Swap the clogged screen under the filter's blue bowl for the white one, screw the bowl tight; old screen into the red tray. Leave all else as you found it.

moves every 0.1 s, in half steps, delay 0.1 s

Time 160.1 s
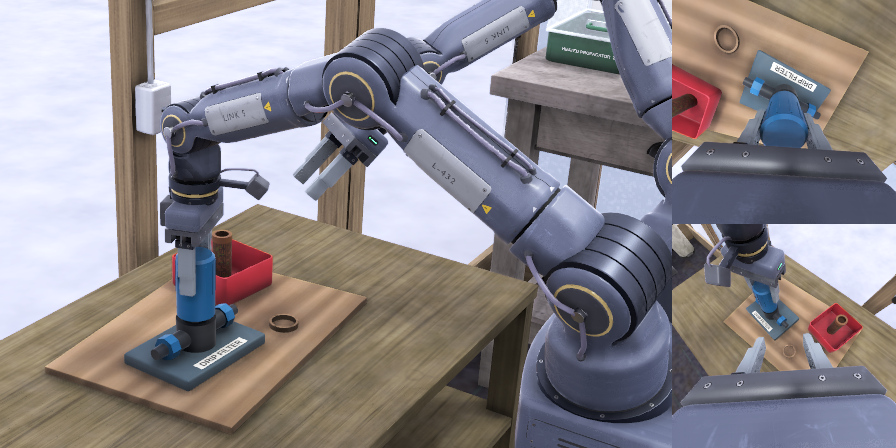C525 R496655618435574481471500596054e601575652 L460683595500600500458500409053e515593547

L502498499499618498500
L502498499499618498500
L502498499500618500500
L502498499500616500500
L502500499498618501500
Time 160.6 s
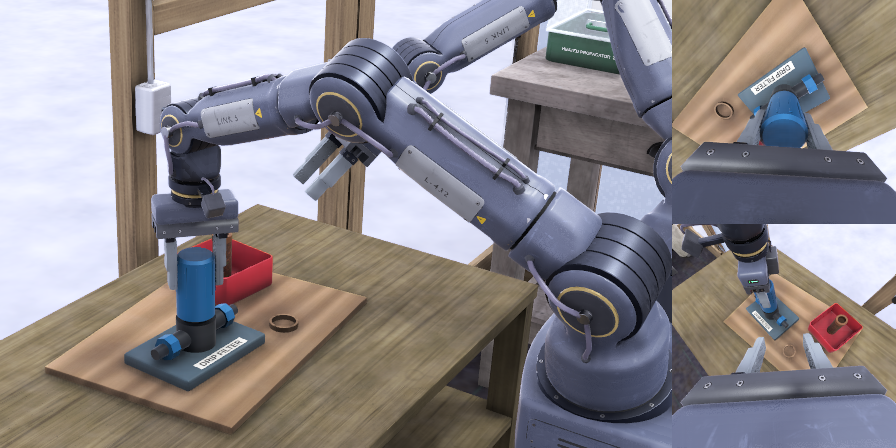C525 R496655618435574481471500596054e601575652 L460683595500600501400500502053e511596542

L502500499498616501500
L502500499500620500500
L502500499500616500500
L502500499500618500500
L502500499500618500500
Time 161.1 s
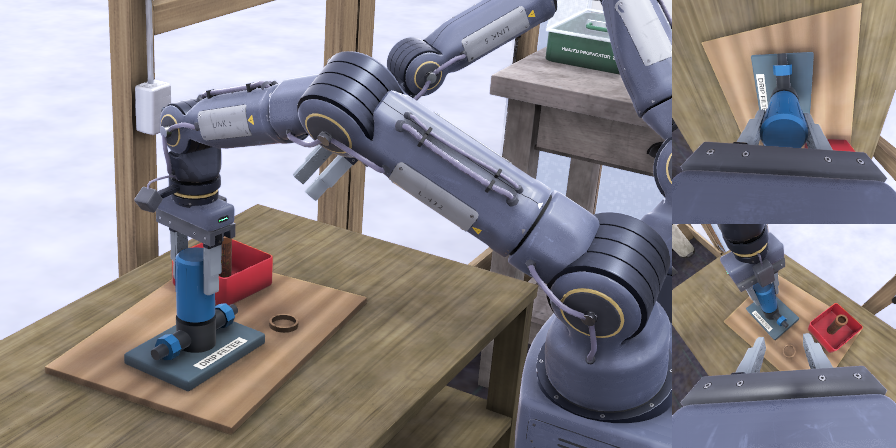C525 R496655618435574481471500596054e601575652 L460683595500600500441500581053e508599539

L502500499500618500500
L501500497500616500500
L501500497500612500510e487520484
L502498499500574500500
L502498499500534500500
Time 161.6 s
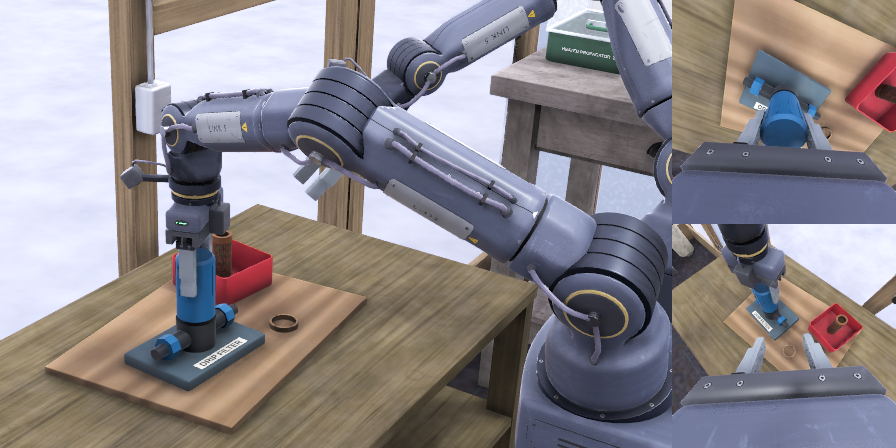C525 R496655618435574481471500596054e601576652 L460683595500600500540500592053e506602535

hold
hold
hold
hold
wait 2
L502498499500454500500
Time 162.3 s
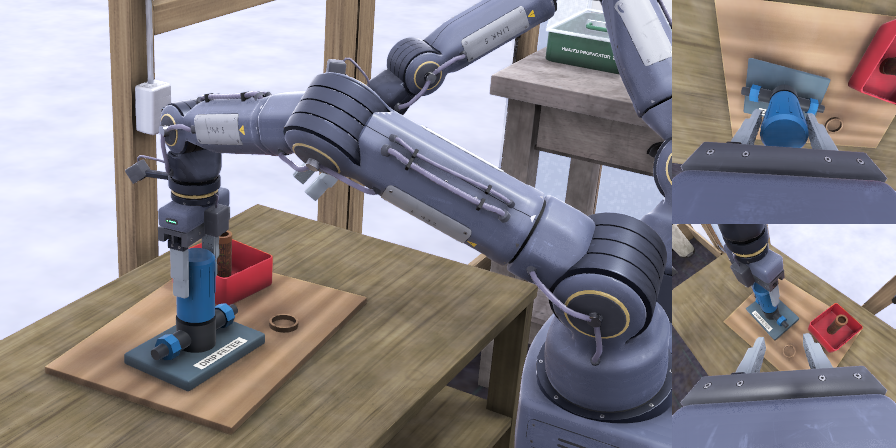C525 R496655618435574481471500596054e601575652 L460683595500600500544500590063e506602535

L502498499500408500500
L502498499499382503500
L503498501499384503500
L503498501500382500500
L503500501500384500500
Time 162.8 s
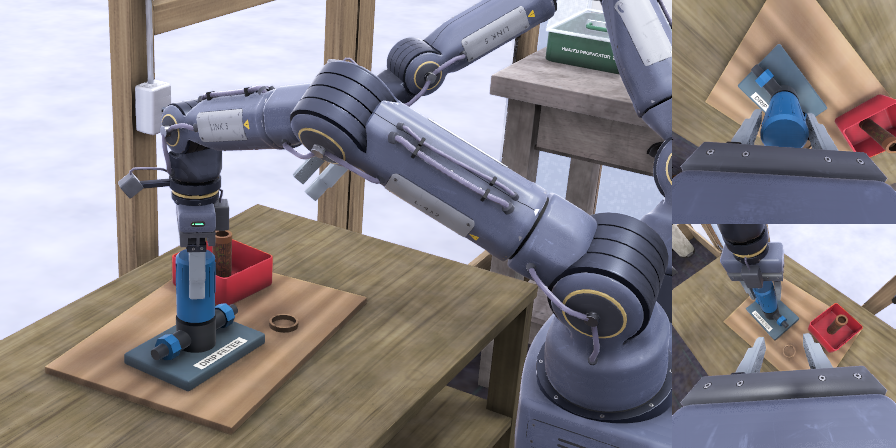C525 R496655618435574481471500596054e601575652 L460683595500600500464500593063e508599538

L500498500500384500500
L502498499500384500500
L502498499500382500500
L502498499500384500500
L500498500500382500500
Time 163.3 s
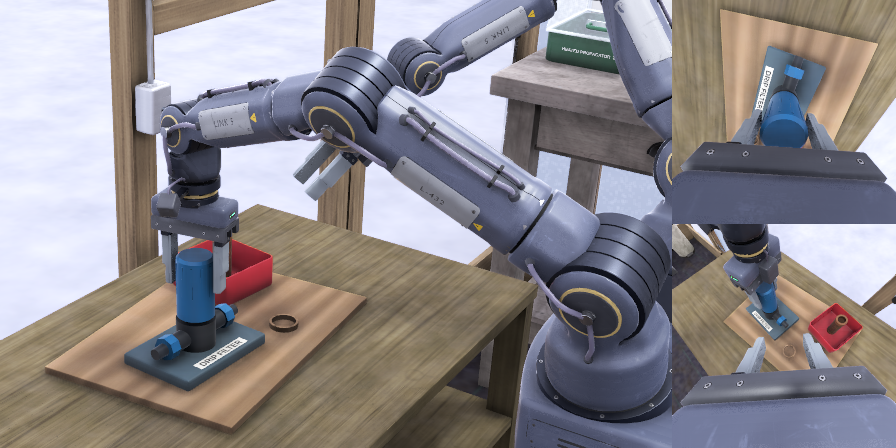C525 R496655618435574481471500596054e601575652 L460683595500600500401500516063e511596543

L500498500500384500500
L502498499498384501500
L502498499498382501500
L503498498500380500500
L501498497501382502500e508498512
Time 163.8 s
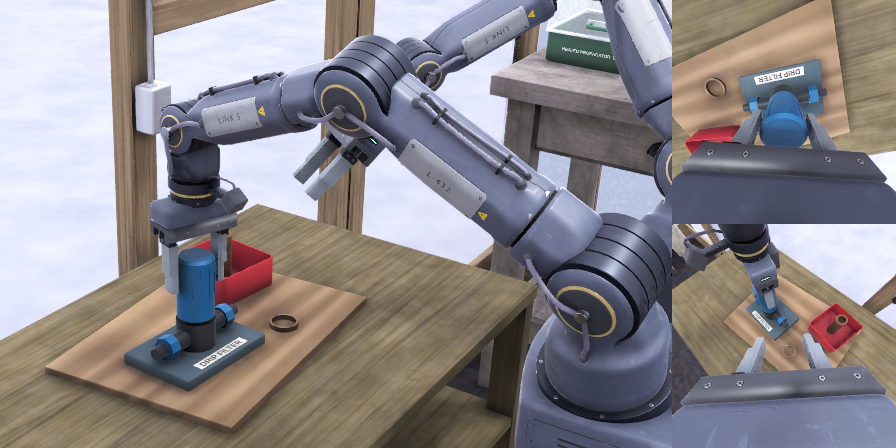C525 R496655618435574481471500596054e601575652 L460683595500600500444500417063e515594548

L501498497501382502500
L502498499500384500500
L503498498500384500500
L503498498500382500500
L503498498500382500500
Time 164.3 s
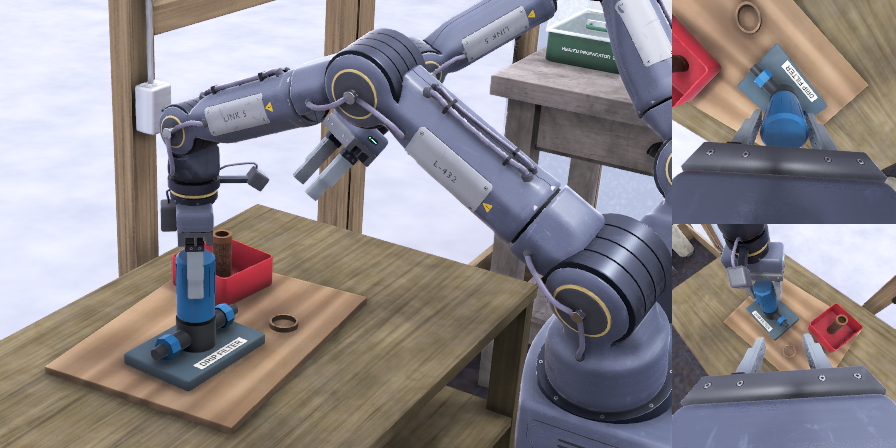C525 R496655618435574481471500596054e601576652 L460683595500600500535500406063e518593552

L502498499500386500500
L502500499500384500500
L502500499500382500500
L504498499500380500500
L504498499500384500500
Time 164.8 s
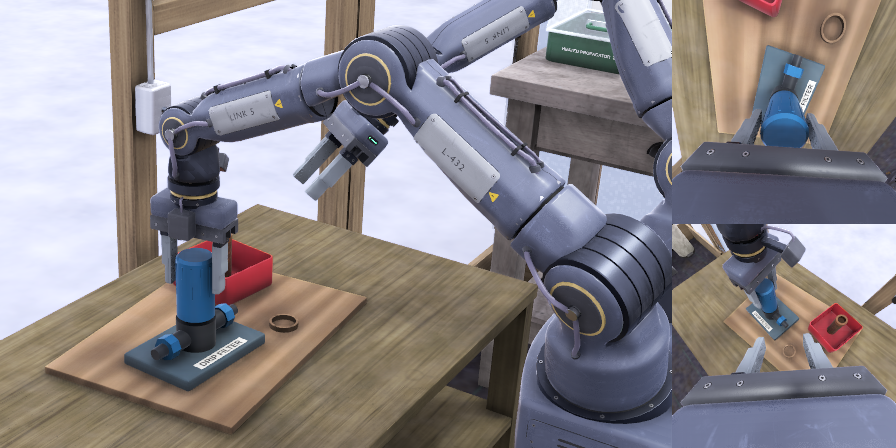C525 R496655618435574481471500596054e601576652 L460683595500600500598500482063e521593558

L503498498498384501500
L502498499498390501486
L502498499501424502500
L502498499501464502500
L501498497500490500500
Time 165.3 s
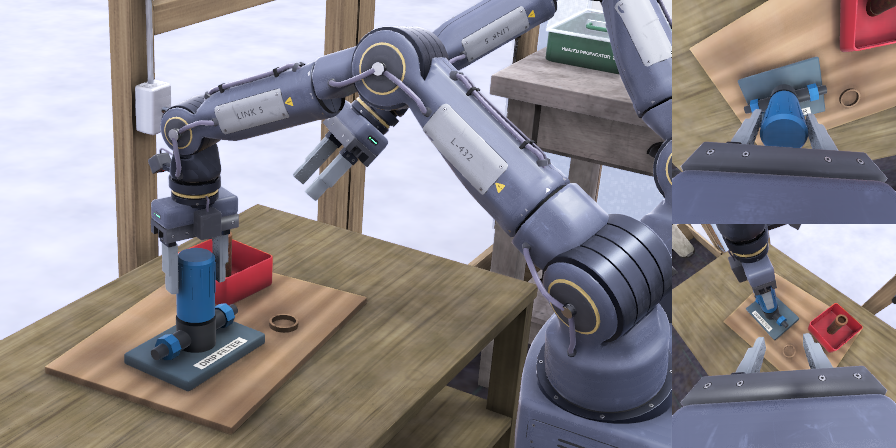C525 R496655618435574481471500596054e601576652 L460683595500600500579500562063e525593562

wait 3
L502500499500500500495
hold
hold
L502500499500546500500
L501500497500594500500
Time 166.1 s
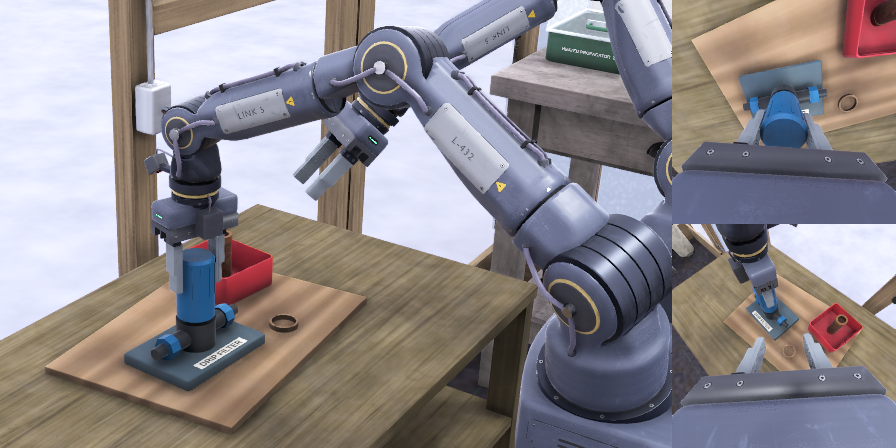C525 R496655618435574481471500596054e601576652 L460683595500600500584500555053e524593562

L501500497500616500500
L501500497500618500500
L501500497500616500500
L501500497500618500500
L502500499500616500500
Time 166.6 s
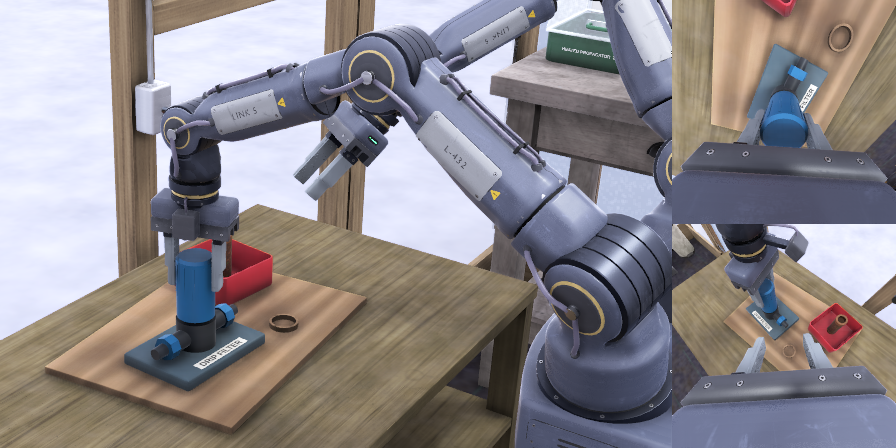C525 R496655618435574481471500596054e601576652 L460683595500600500589500455053e520592556

L502500499500616500500
L502500499500618500500
L502500499500616500500
L502500499500618500500
L502500499500616500500
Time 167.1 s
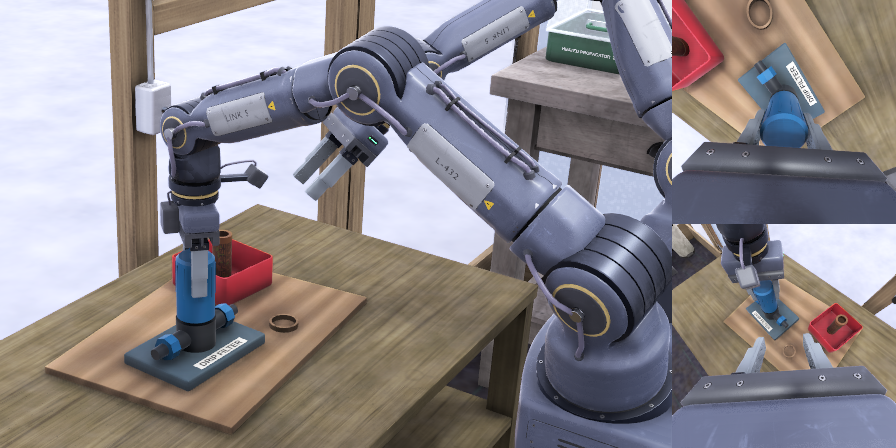C525 R496655618435574481471500596054e601576652 L460683595500600500508500400053e517593550

L502500499500618500500
L502500499500616500500
L502500499500618500500
L502500499500616500500
L502500499500618500500
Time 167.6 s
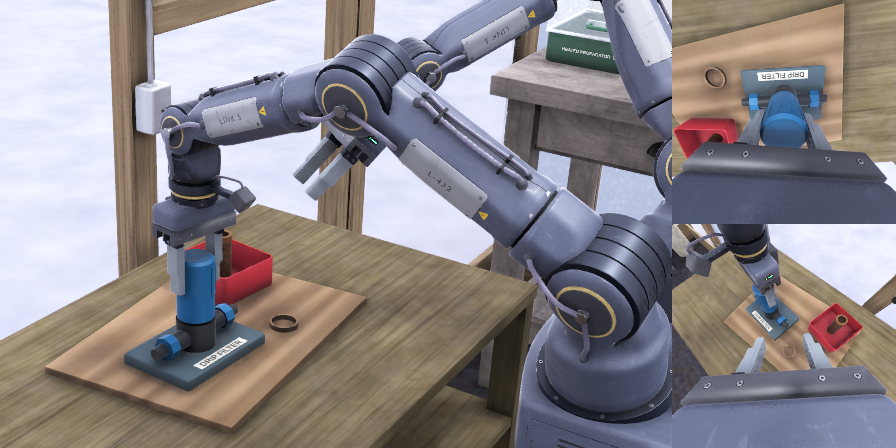C525 R496655618435574481471500596054e601576652 L460684595500600500413500451053e513595545

L502500499500620500500
L502500499500620500500
L502500499500616500500
L502500499500614500500
L502500499500616500500
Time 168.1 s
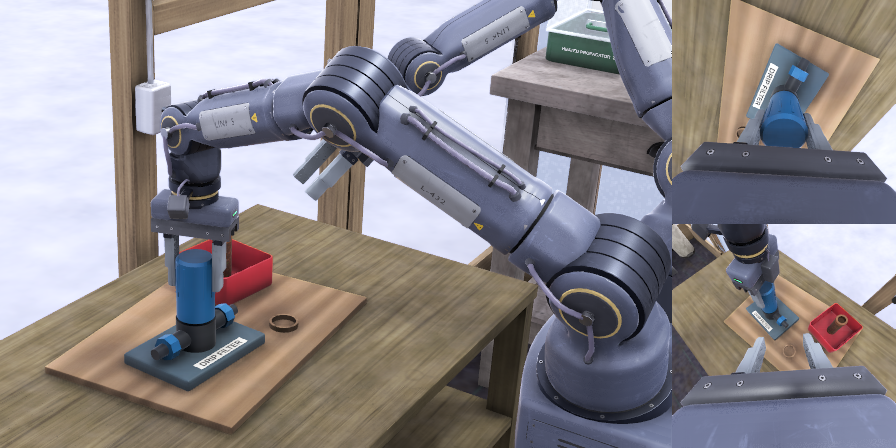C525 R496655618435574481471500596054e601576652 L460684595500600500414500551053e510597541

L502500499500618500500
L502500499500616500500
L502500499500616500500
L501500497500618500500
L501500497500620500500
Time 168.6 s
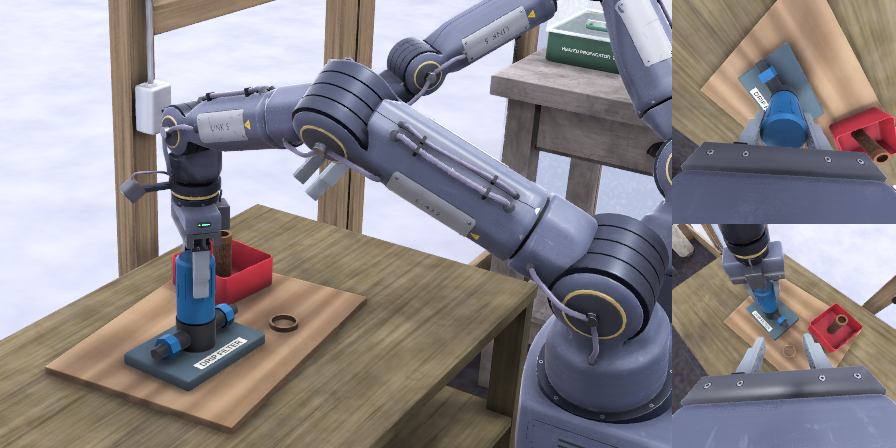C525 R496655618435574481471500596054e601576652 L460684595500600500491500600053e507600537

L501500497500608500510
L502500499500576500500
L502500499500536500500
L502500499500510500500
hold
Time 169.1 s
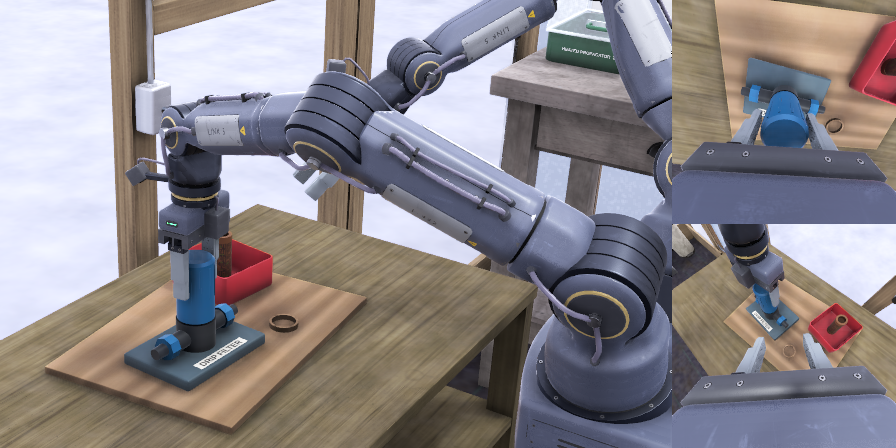C525 R496655618435574481471500596054e601576652 L460684595500600500544500590063e506602535

hold
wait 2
L502498499500454500500e499502503
L502498499500408500500
L503498501500386500500
L503498501500382500500
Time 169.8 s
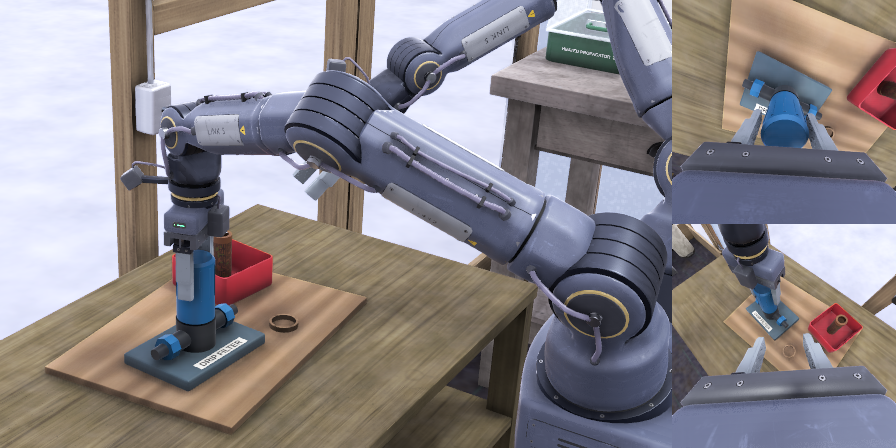C525 R496655618435574481471500596054e601575652 L460684595500600500505500600063e507601536

L502498499500380500500
L502498499498382501500
L502498499498382501500
L503498501500382500500
L502498499500382500500
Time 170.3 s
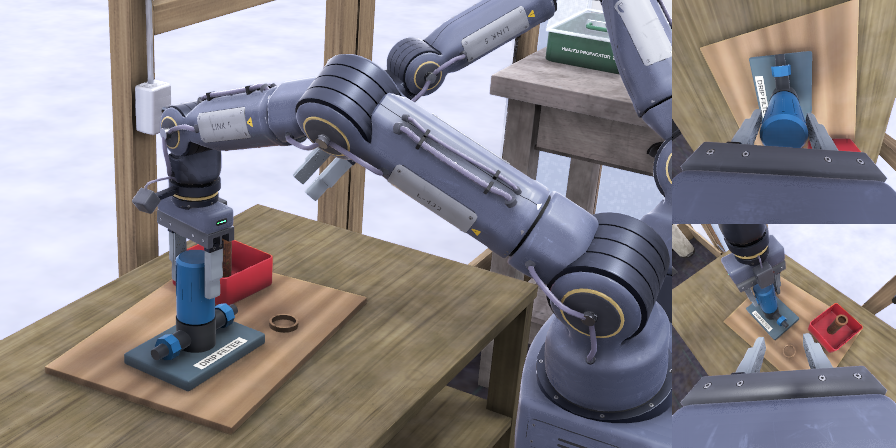C525 R496655618435574481471500596054e601575652 L460684595500600500416500554063e510597541

L502498499500386500500
L500498500500382500500
L502498499500382500500
L502498499498384501500
L502498499498384501500
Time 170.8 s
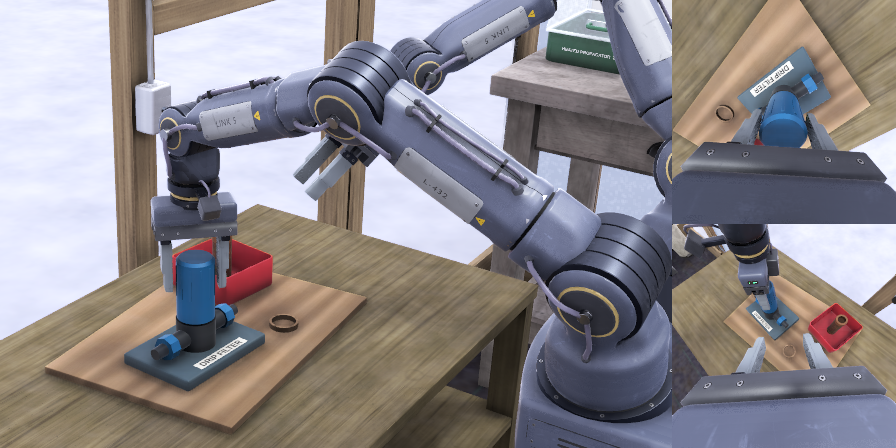C525 R496655618435574481471500596054e601575652 L460684595501600500411501455063e513595545

L502498499500382500500
L501498497501384502500
L502498499501386502500e507498514
L502498499500382500500
L502500499500384500500
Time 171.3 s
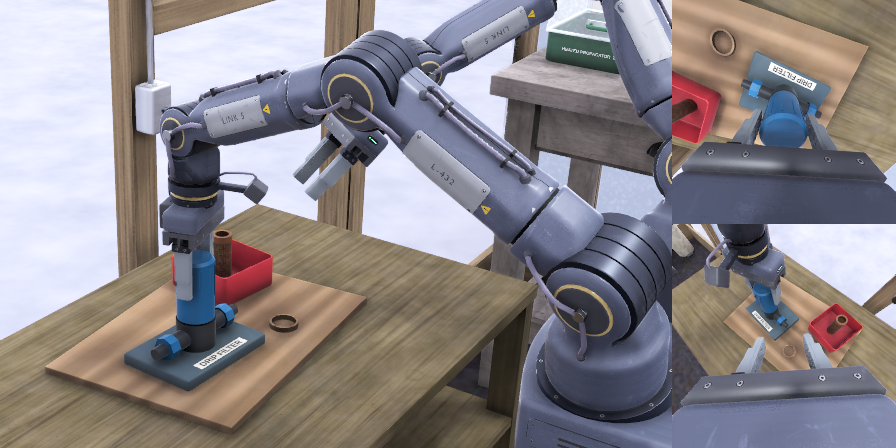C525 R496655618435574481471500596054e601575652 L460684595500600500493500400063e516593550

L503498498500382500500
L503498498500382500500
L503498498500384500500
L502500499500382500500
L502500499500392500486
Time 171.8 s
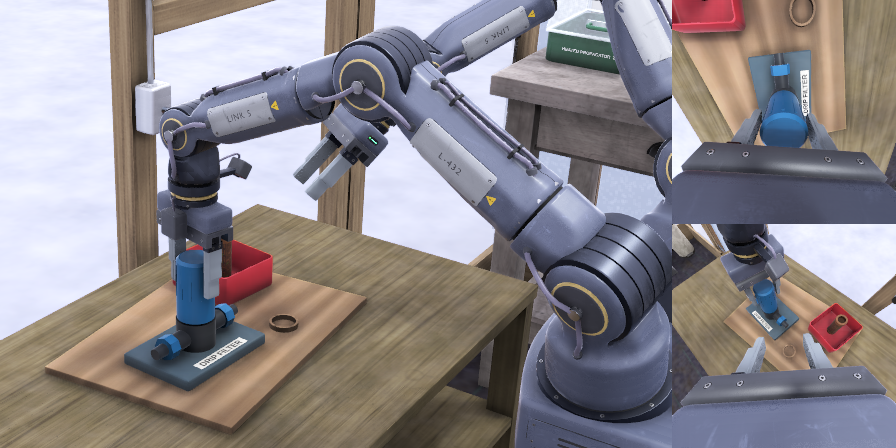C525 R496655618435574481471500596054e601575652 L460684595500600500583500444063e520593555

L502498499500428500500
L502498499500464500500
hold
hold
hold
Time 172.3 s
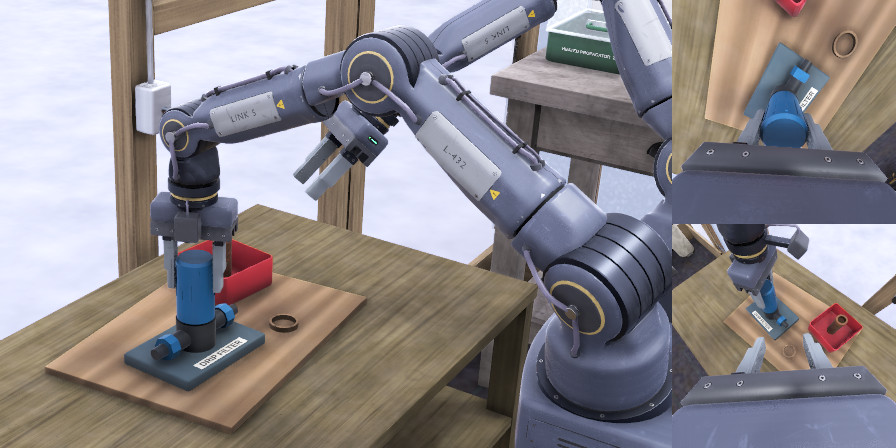C525 R496655618435574481471500596054e601575652 L460684595501600500599499485053e521593557

L502498499
L502498499499500503495
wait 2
L502498499500544500500
L502498499500590500500
L502498499500612500500
L500500500500614500500
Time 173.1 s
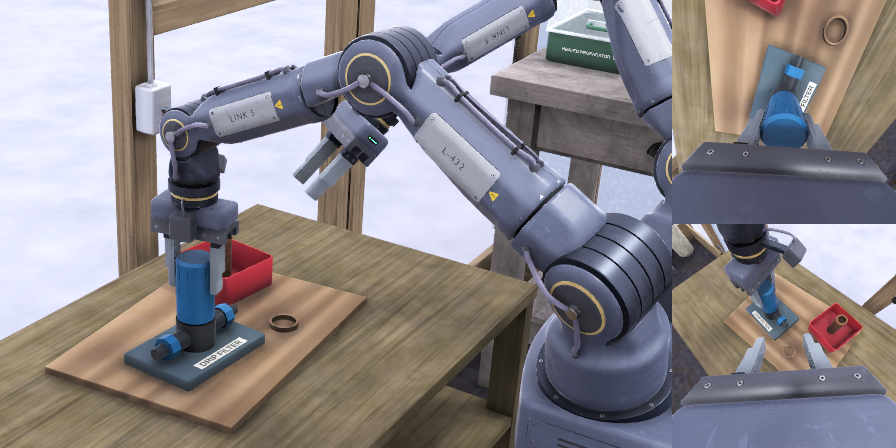C525 R496655618435574481471500596054e601575652 L460684595500600500585500447053e519593555

L502500499500614500500
L502500499500612500500
L502500499500612500500
L502500499502614499500
L502500499502614499500
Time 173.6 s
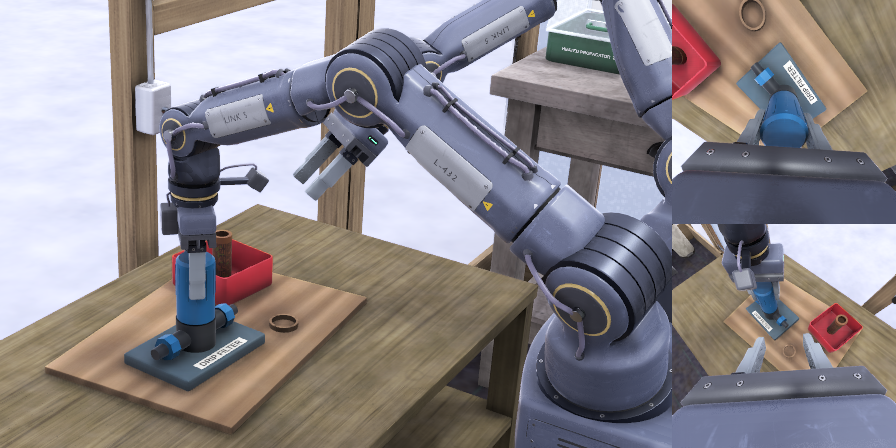C525 R496655618435574481471500596054e601575652 L460684595500600500501500400053e516594550

L502500499500614500500
L502500499500614500500
L502500499500614500500
L502500499500614500500
L503502498499612498500
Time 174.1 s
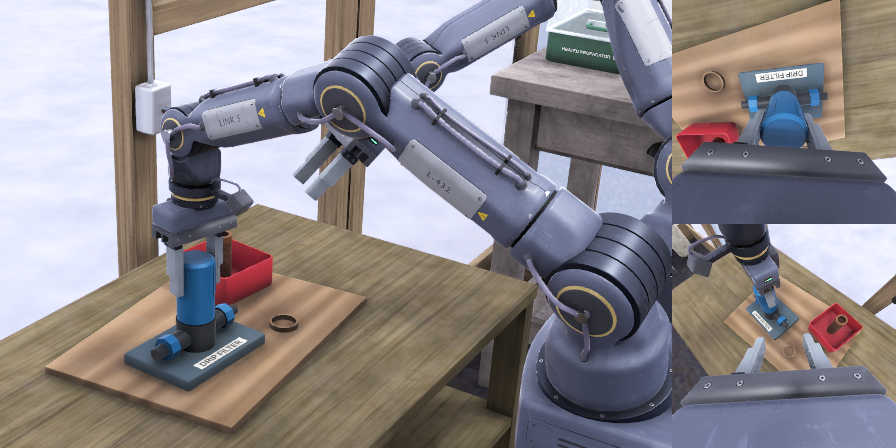C525 R496655618435574481471500596054e601575652 L460684595500600500411500455053e512595545

L503502498499614498500
L503504498499616498500
L503504498499616498500
L502504496499614498500
L502506496499612498500
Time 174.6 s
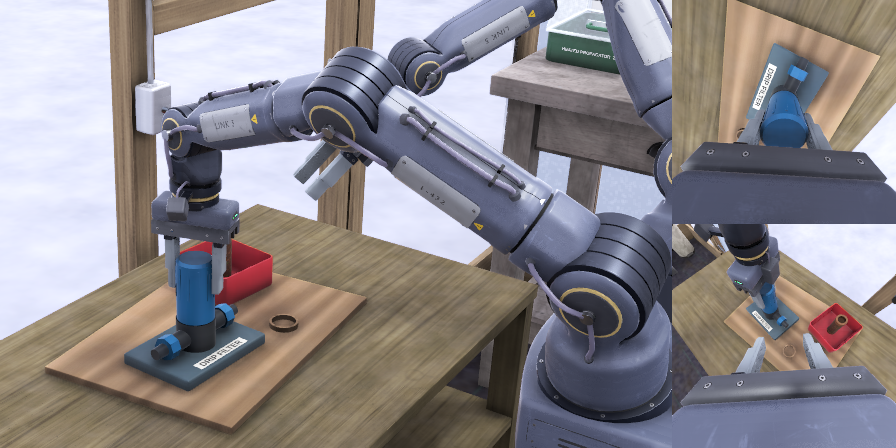C525 R496655618435574481471500596054e601575652 L460684595500600500410499543053e509598540

L502506496499610498500
L501508497499596498500
L501508497499576498500
L501508497500546500500
hold
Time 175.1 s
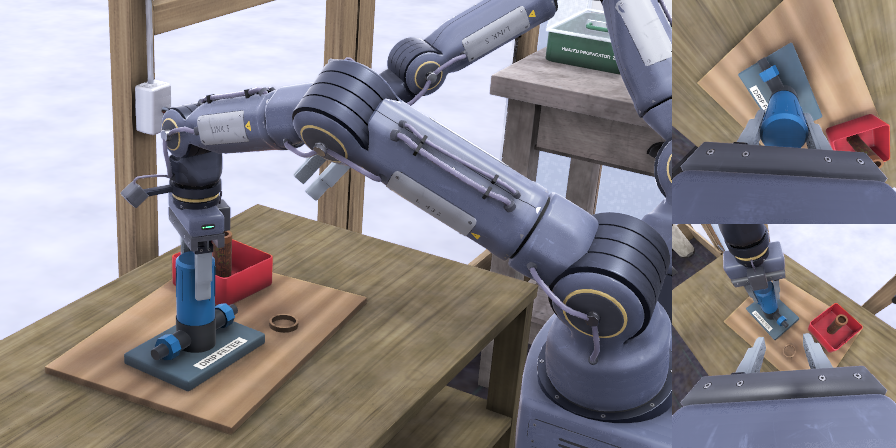C525 R496655618435573481471500596054e601576652 L460685595500600501471499596053e507600537

hold
R502498499
L501508497498502501500
L501508497498514501500
L501508497500528500500
L501510497500530500500
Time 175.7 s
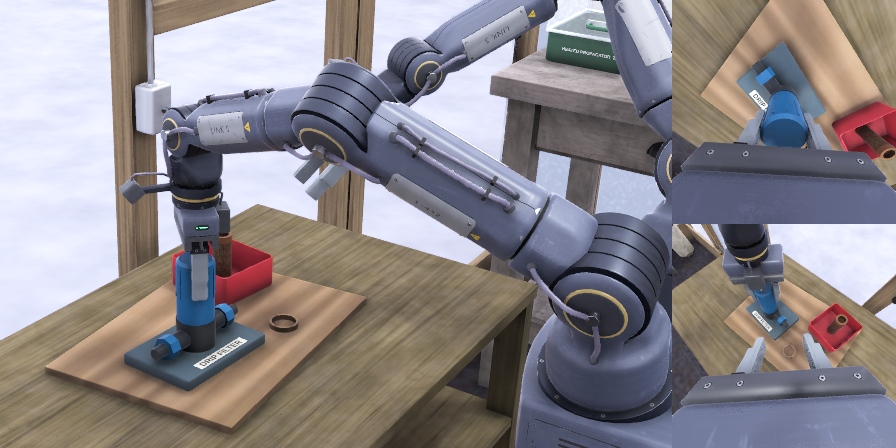C525 R496655618435574481471500596054e601576652 L460685595500600501483499598053e507600537

L501512497498526501500
L503512498498518501500
hold
hold
L503506498
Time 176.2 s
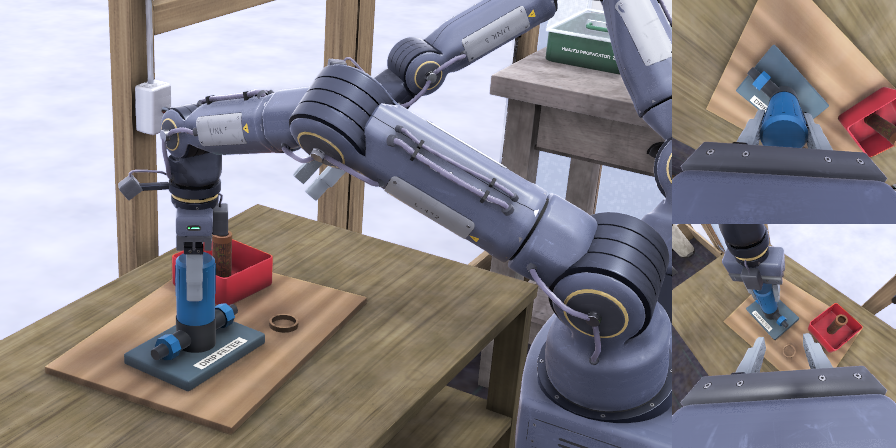C525 R496655618435574481471500596054e601576652 L460685595500600500492500600053e507601537

L503502498499506498523
L503500498
hold
hold
hold
hold
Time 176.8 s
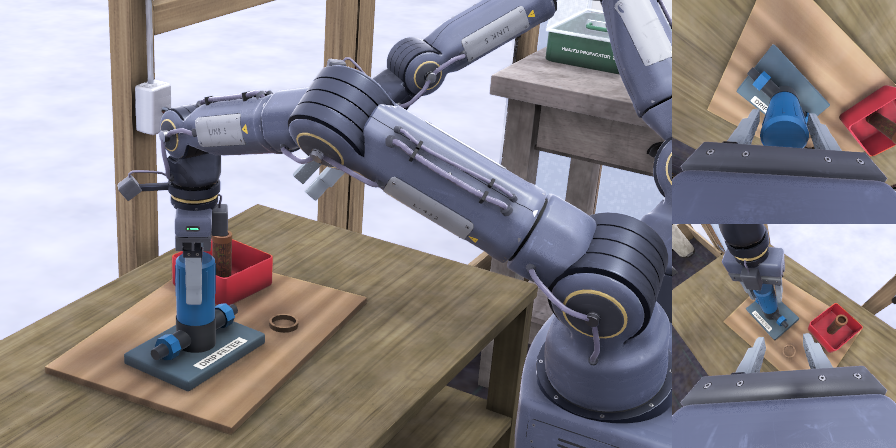C525 R496655618435574481471500596054e601575652 L460685595500600500494500600076e507601537

L503494501
L503476501
L502452499
L502432499e508482490
L502428496e508482490
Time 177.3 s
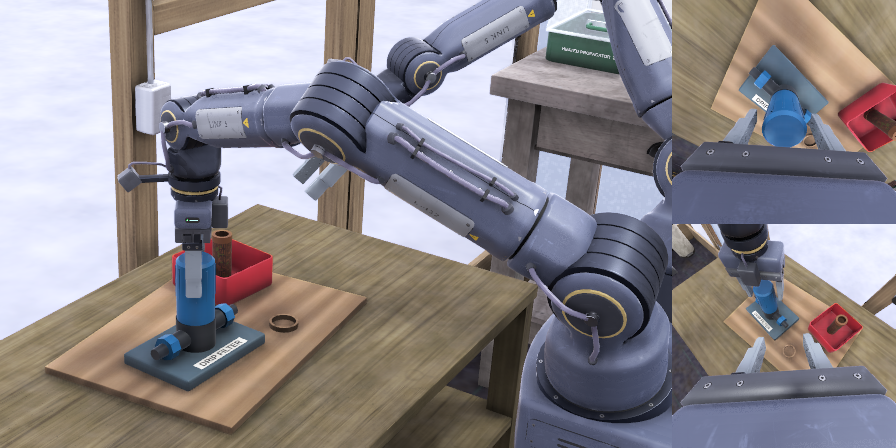C525 R496655618435574481471500596054e601575652 L460679595500600500495500600076e508598536

L503438486e510478486
L507452474
L513468454
L516476437
L518482436
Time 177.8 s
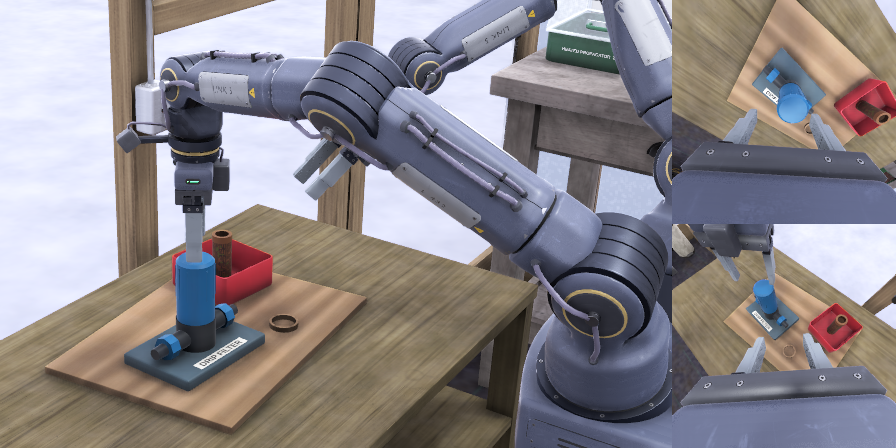C525 R496655618435574480471500596054e601575652 L462665586500600500494500600076e511590527

L515486450
L509492470
hold
hold
hold
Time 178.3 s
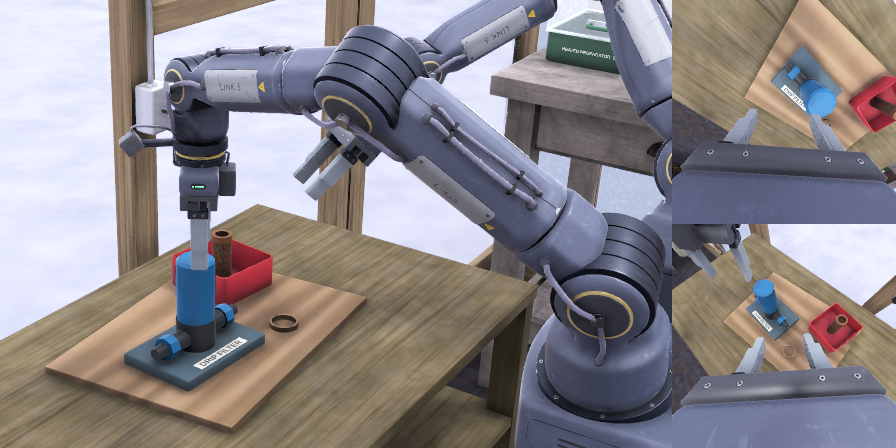C525 R496655618435574481471500596054e601575652 L463664579500600500494500600076e513586521

hold
hold
hold
hold
hold
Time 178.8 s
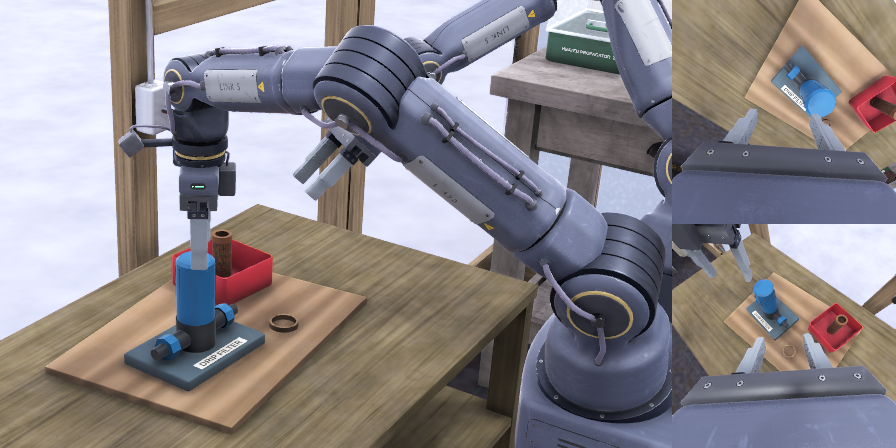C525 R496655618435574481471500596054e601575652 L463664579500600500494500600076e513586522

hold
hold
hold
hold
hold
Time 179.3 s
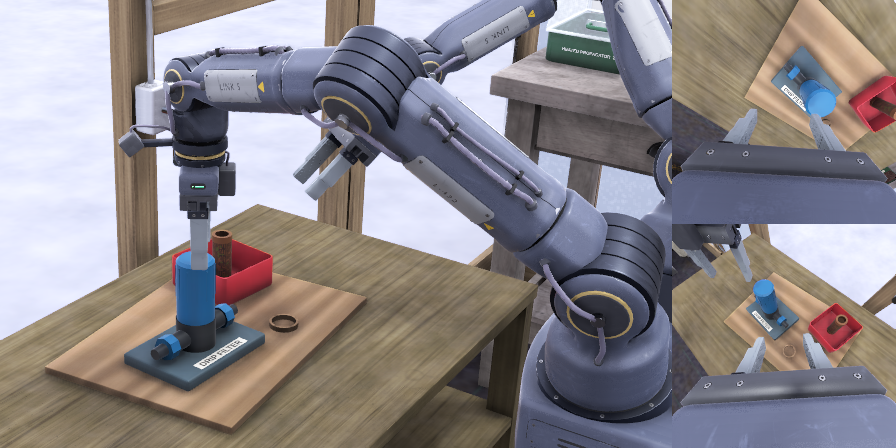C525 R496655618435574481471500596054e601575652 L463664579500600500494500600076e513586522

done
